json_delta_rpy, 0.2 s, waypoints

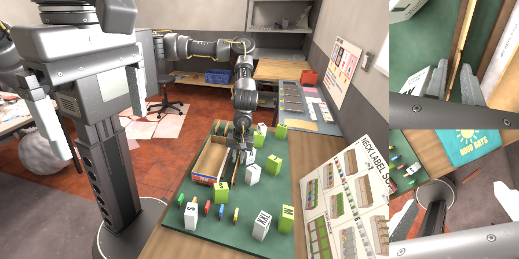R 519 -362 513, 0 0 -100, 0 -100 0, 110. L 520 215 54, 0 0 -100, -98 -22 0, 20. Base. Camera 746 -505 648, -46 73 -51, 85 52 -1

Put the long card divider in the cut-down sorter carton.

{"right": {"position": {"x": 0.3, "y": 0.3, "z": 0.0}}, "left": {"position": {"x": 0.2, "y": 0.0, "z": -0.2}, "grip": 0.00}, "base": {"forward": 0.1, "left": 0.0, "turn_left": 0.0}}
